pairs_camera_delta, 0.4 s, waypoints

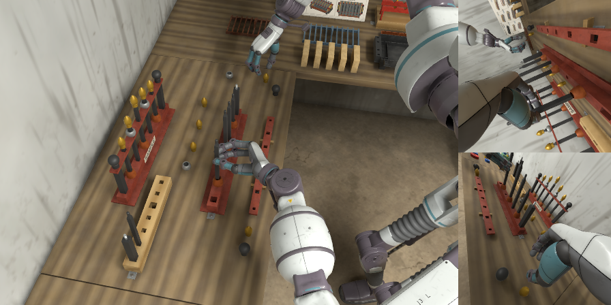R 130 -328 1634, 0 63 78, -86 40 -32, 34, tips 21 31 153, 33 85 155, 9 85 155. L -27 15 1280, -95 -3 30, -22 76 -62, 7, tips 22 -44 153, 34 -71 155, 10 -71 154. Camera 1172, 0 -63 -77

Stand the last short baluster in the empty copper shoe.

R: position x=+0 y=+0 z=+0 grip=+1 thumb thumb_x=+0 thumb_y=+0 thumb_z=+0 index index_x=+0 index_y=+0 index_z=+0 middle middle_x=+0 middle_y=+1 middle_z=+0 | L: position x=+0 y=+6 z=+8 rotation rx=+0.2 ry=-0.1 rz=+0.1 grip=-7 thumb thumb_x=+1 thumb_y=-16 thumb_z=-5 index index_x=-1 index_y=+8 index_z=-3 middle middle_x=-1 middle_y=+6 middle_z=-3
